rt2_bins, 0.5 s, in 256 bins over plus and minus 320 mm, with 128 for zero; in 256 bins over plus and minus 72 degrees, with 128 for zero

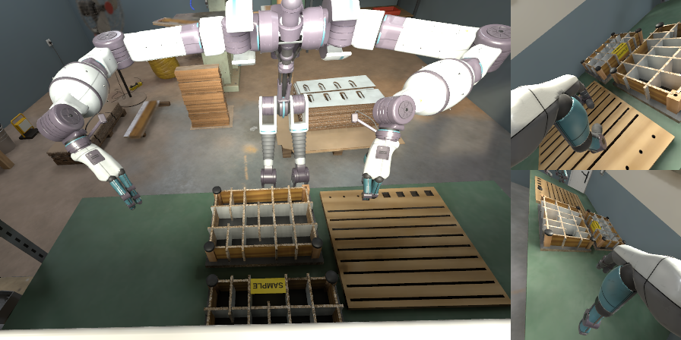R 623 -576 189, 0 0 -100, 66 75 0, 119, tips 21 -14 152, 30 130 154, 6 130 155. L 632 193 148, 4 -2 -100, -95 32 -5, 23, tips 24 -28 134, 25 -89 135, 8 -54 93. Base. Camera 1139 -123 772, -70 -4 -71, 1 100 -6

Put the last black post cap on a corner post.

0 128 128 128 128 128 128 0 128 128 128 128 128 128 128 128 128 100 159 117 127 127 152 205 128 128 128 128 128 128 128 128 128 128 128 128
